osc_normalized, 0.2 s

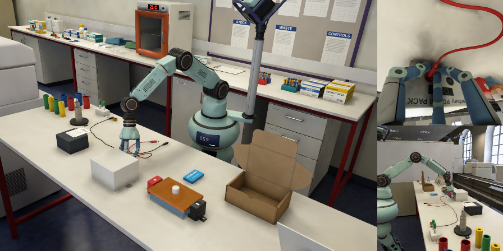R 612 -241 950, 33 15 -93, 32 91 26, 16, tips 0 -29 145, 7 4 147, -9 -2 148. Base. Camera 1723 379 1697, -87 -27 -41, -32 95 5

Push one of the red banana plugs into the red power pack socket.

[0.000, 0.000, 0.000, 0.000, 0.000, 0.000, 0.80, 0.000, 0.000, 0.000, 0.000, 0.000, 0.000, 0.026, 0.056, -0.013, 0.000, 0.000, 0.000]
